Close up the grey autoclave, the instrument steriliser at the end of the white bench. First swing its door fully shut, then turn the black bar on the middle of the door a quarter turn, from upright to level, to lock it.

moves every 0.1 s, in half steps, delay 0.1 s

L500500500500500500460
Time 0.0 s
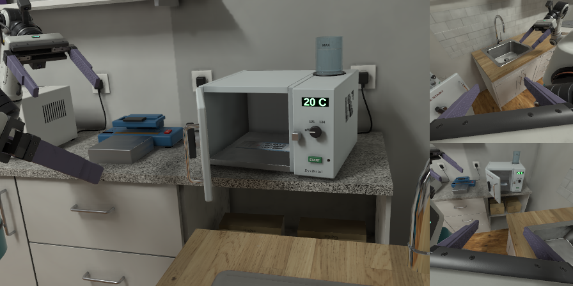C517 R443547391536557574586512450128e412568296 L418534483558554439428499430128e353567535

L510506504504496502460
L527514513508492506460
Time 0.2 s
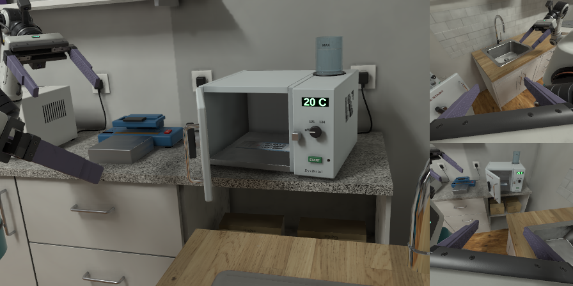C517 R443547391536557574586512450128e412568296 L419534483559554440429499430128e353567535

L549524526512484511500
L568534537515478515460
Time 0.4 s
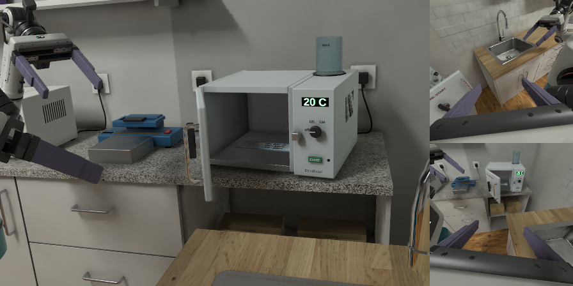C517 R443547391536557574586512450128e412568296 L422536485559558444431500427105e353565535

L582542542517474517460
L590546546515472517460
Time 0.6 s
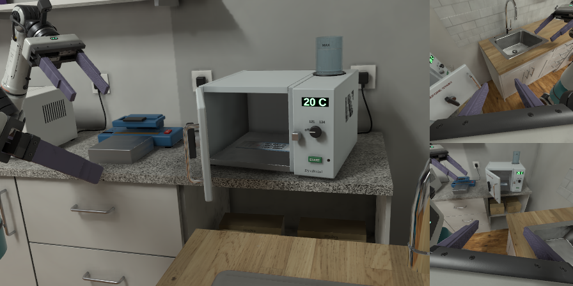C517 R443547391536557574586512450128e412568296 L431540489559565453438500422065e354561537

L594546546513472517460e533456521
L594546546513472515465e543458522
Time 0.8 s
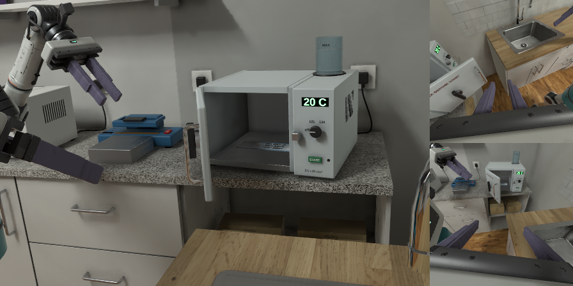C517 R443547391536557574586512450128e412568296 L441545494559571463446500416025e356555539

L594544546511472515500
L594544544509472512500
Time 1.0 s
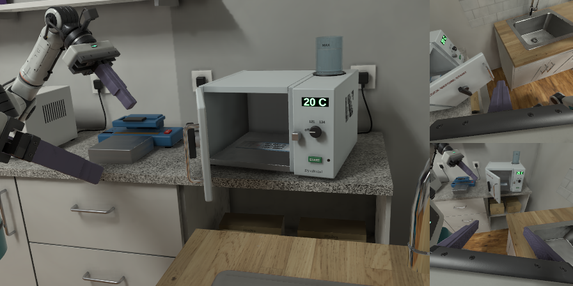C517 R443547391536557574586512450128e412568296 L451550499558577472455501411000e361550542

L592542542506470510500
L588538538506470510500
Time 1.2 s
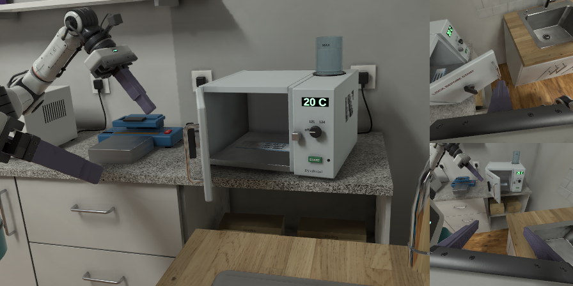C517 R443547391536557574586512450128e413568296 L461555503556580480464502407000e367546544

L581534532504472508500
L575530525502472504500
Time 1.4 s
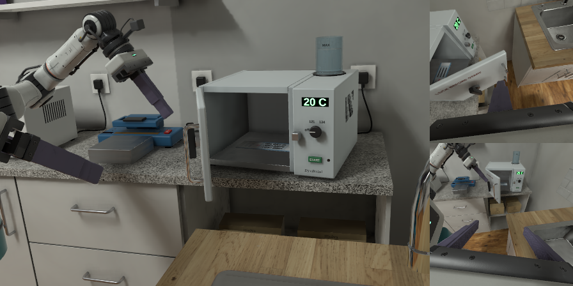C517 R443547391536557574586512450128e413568296 L470559507554583487474502403000e374542545

L567522519502472502500
L564514511502472500500
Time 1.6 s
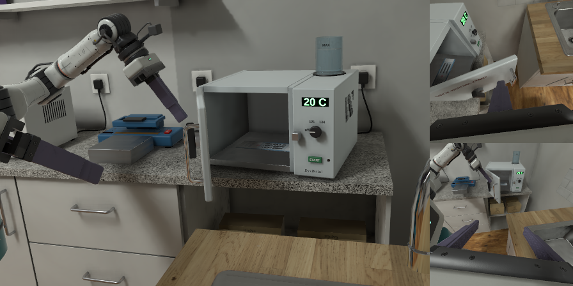C517 R443547391536557574586512450128e413568296 L478562510554584493484502401000e380540545

L566510509500472500500
L570508509500474498500
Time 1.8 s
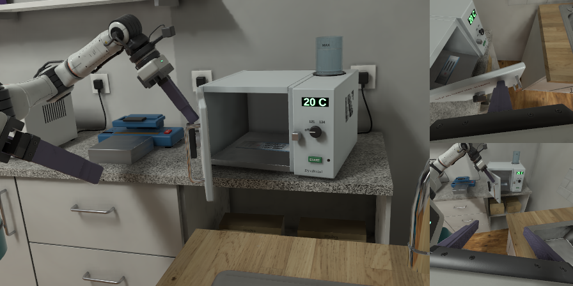C517 R443547391536557574586512450128e413568296 L485563511554584499494502400000e387539545

L577506515500472496500
L585504524500470494500
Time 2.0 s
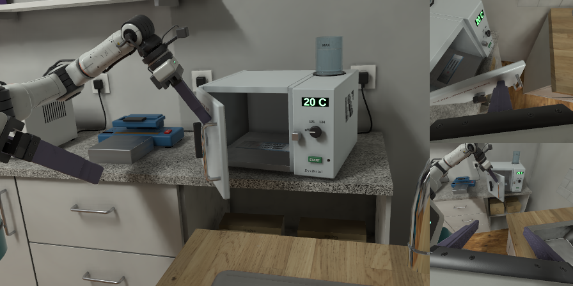C517 R443547391536557574586512450128e413568296 L493564512554584504504502400000e395538544

L589504534502468490500e563496479
L588504542503468488500e555494480
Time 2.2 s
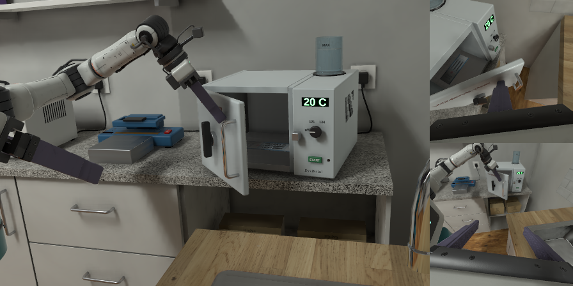C517 R443547391536557574586512450128e413568296 L502565515555583510516502401000e403538542

L584500552503468484500
L577500559505468482500
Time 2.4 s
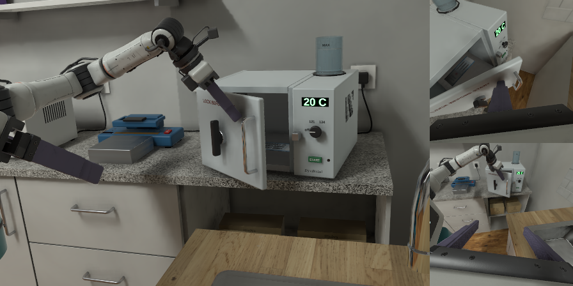C517 R443547391536557574586512450128e412568296 L512565520557581518528502404000e409538540

L565500561507470482500
L553500558507474482500
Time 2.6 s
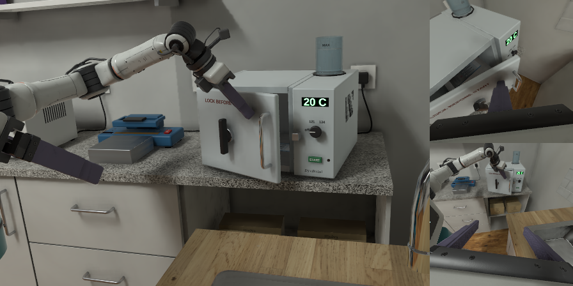C517 R443547391536557574586512450128e412568296 L520566527559576526539501408000e414538538

L540498552507480482500
L528500543507484484500
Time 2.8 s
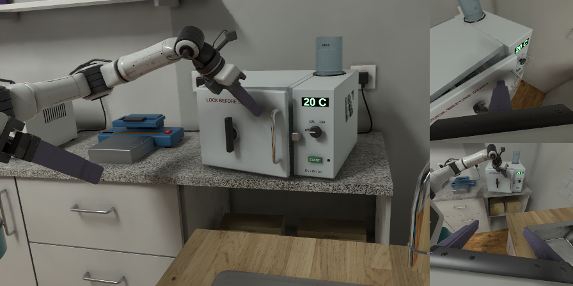C517 R443547391536557574586512450128e412568296 L525566533561572534548501412000e417538537

L522500537505490488500
L519498533502496494500
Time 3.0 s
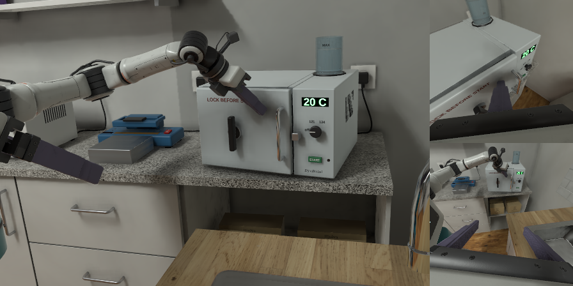C517 R443547391536556574586512450128e412568296 L528566536562569538552500415000e418539536

L522498543
L528498551
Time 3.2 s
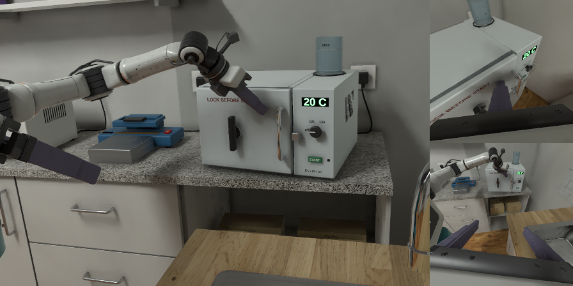C517 R443546390536556575586512450128e412568296 L528566537562569538552499415000e418539536

L528498553
L524500547506496494500
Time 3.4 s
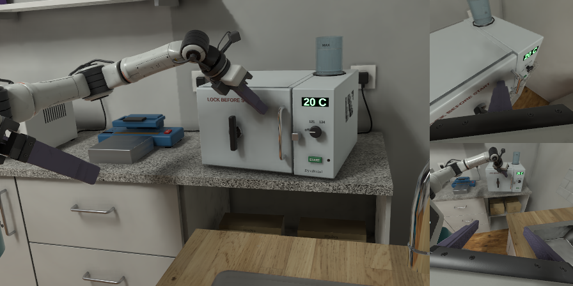C517 R443546390536556575586512450128e412568296 L528566538562570537552499415000e418539536

L506510506500500500510
L506510506498500502505
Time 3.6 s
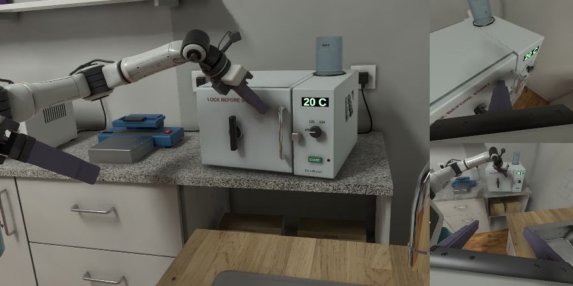C517 R443546390536556575586512450128e412568296 L528566538561570537552499415000e419539536

hold
hold
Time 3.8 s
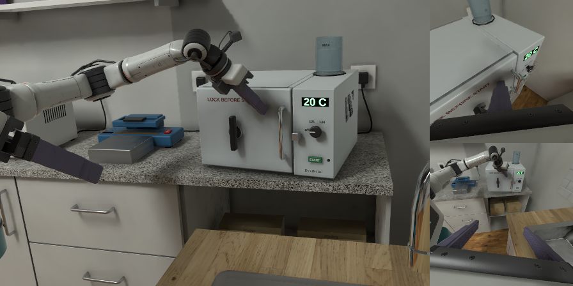C517 R443547391536556574586512450128e412568296 L528566538561571536552498415000e419539536

hold
L499506516502500500500
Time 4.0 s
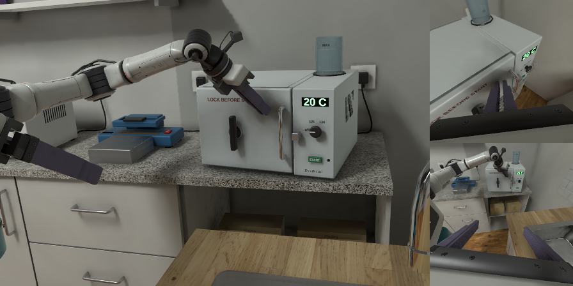C517 R443547391536556575586512450128e412568296 L529566537561571536552498415006e419539535

hold
L500504506
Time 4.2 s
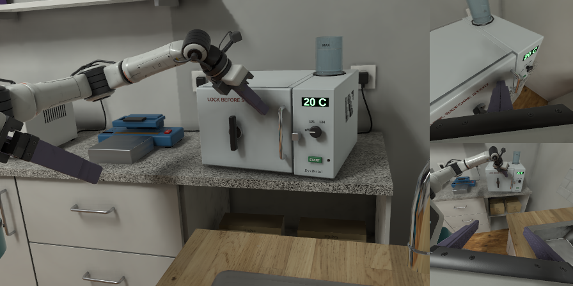C517 R443547391536556574586512450128e412568296 L529566538561570536552499414000e419539536

L500504504
L498504504
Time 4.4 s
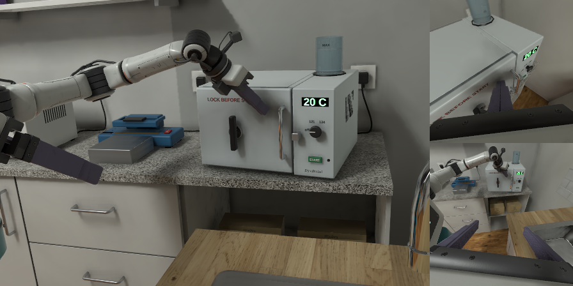C517 R443547391536556574586512450128e412568296 L529566538561570536552499414000e419539536

L484502503
L462500502
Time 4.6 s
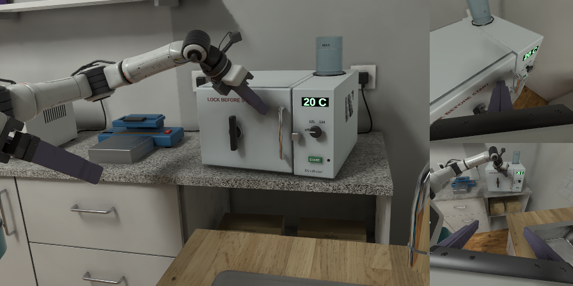C517 R443547391536557574586512450128e412568296 L528566538561570536552499414000e419539536

L444490504
L430486509
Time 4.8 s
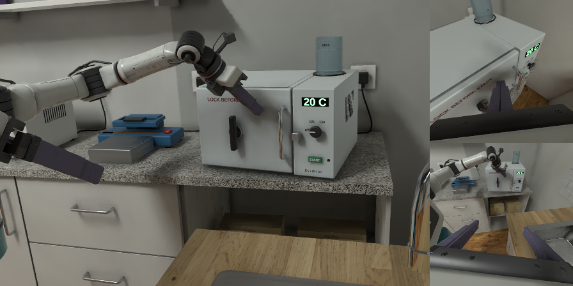C517 R444547391536557574586512450128e412568296 L523566538561570536552499414000e415539537

L425488519
L425494529
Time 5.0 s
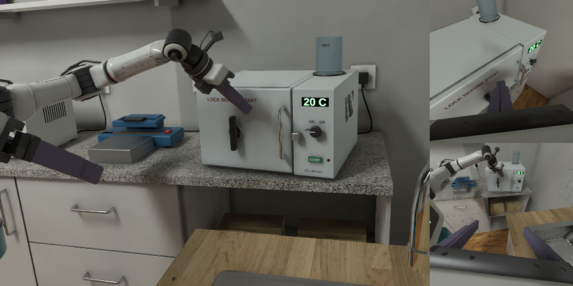C517 R443547391536557574586512450128e412568296 L515564539561570536552499414000e409539540

L432502533
L442510534
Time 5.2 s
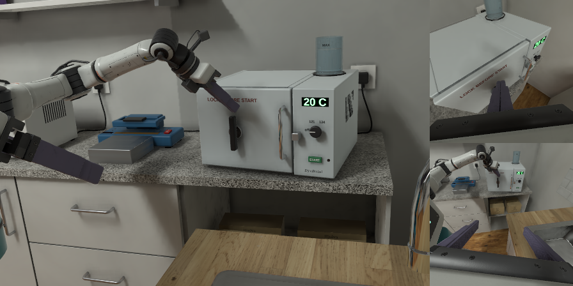C517 R443547391536557574586512450128e412568296 L507564543562570536552499414000e401539543

L457520530
L469532527
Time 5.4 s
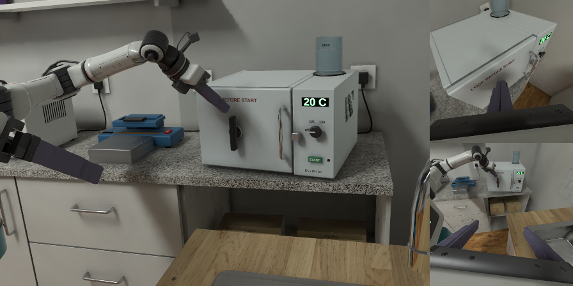C517 R443547391536557574586512450128e412568296 L502565547561570536552499414000e393538544

L485538519
L498540510
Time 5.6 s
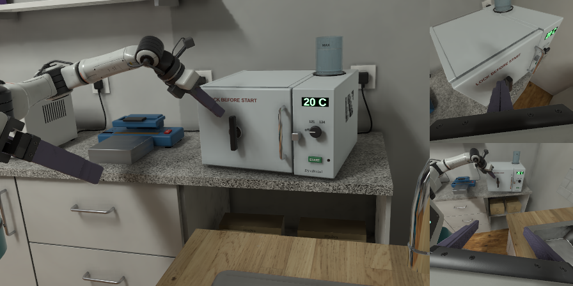C517 R443547391536557574586512450128e412568296 L499569549561570536552499414000e388538545

L508540502
L514534499
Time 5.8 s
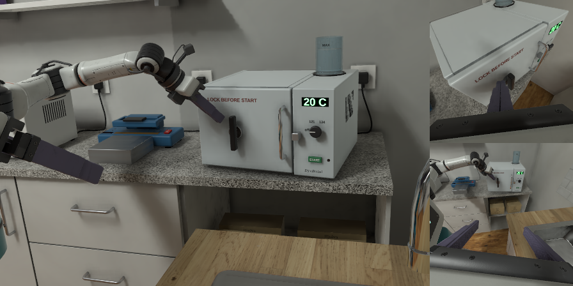C517 R443547391536557574586512450128e412568296 L499573550561570536552499414000e386538545

L520522495
L522504491
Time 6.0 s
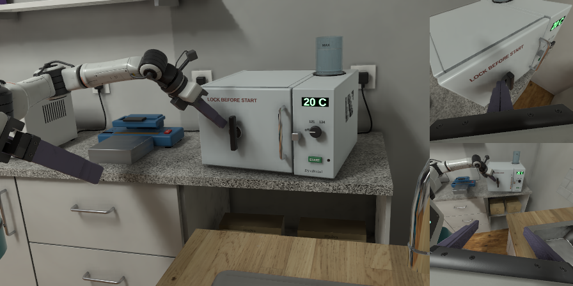C517 R443547391536557574586512450128e412568296 L501577550561570536552499414000e387538545

L525490489
L529480487
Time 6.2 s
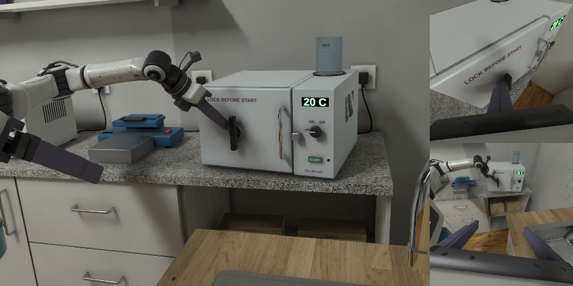C517 R443547391536557574586512450128e412568296 L503577549560571536552499415000e389538545

L537478482
L537486480
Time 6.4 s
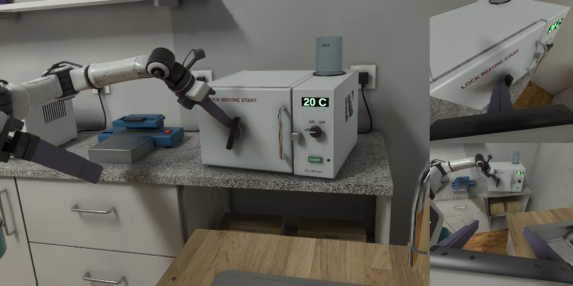C517 R443547391536557574586512450128e412568296 L506575548560571536552499415000e393538544

L537494480
L539502480
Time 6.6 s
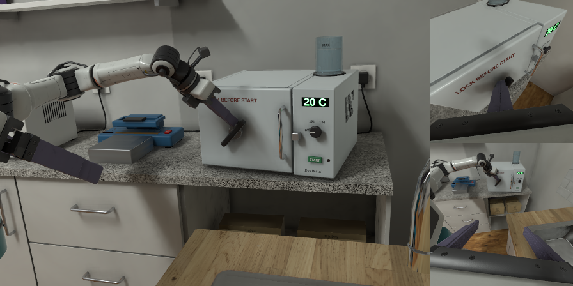C517 R443547391536557574586512450128e412568296 L509575546560571537552500415000e397539544

L537514482
L529520483
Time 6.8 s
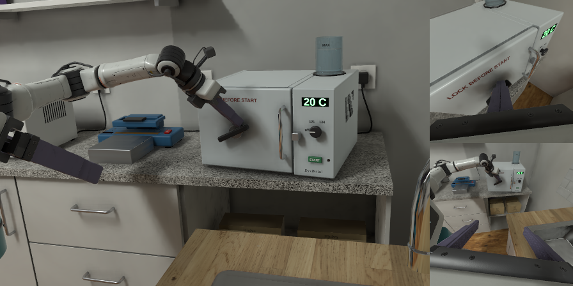C517 R443547391536557574586512450128e412568296 L512575544560571537552500415000e400539543

L519522489
L510522494
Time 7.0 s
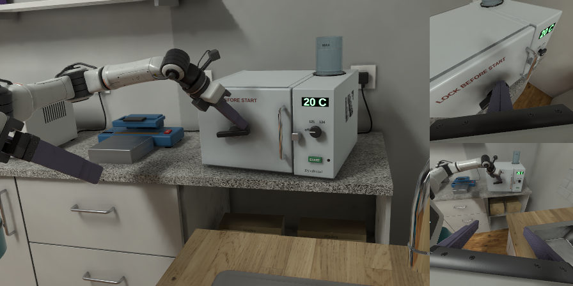C517 R443547391536557574586512450128e412568296 L515577543561570537552499415000e403540542

L504516498
hold
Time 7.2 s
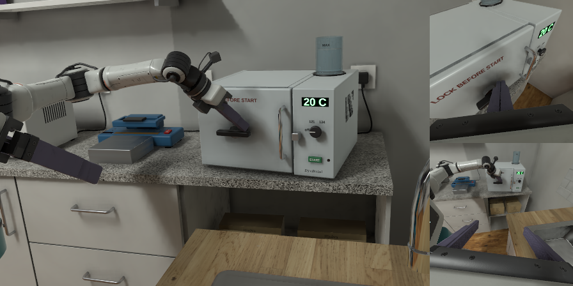C517 R443547391536556574586512450128e412568296 L515578542562570537552499415000e404540542

hold
hold
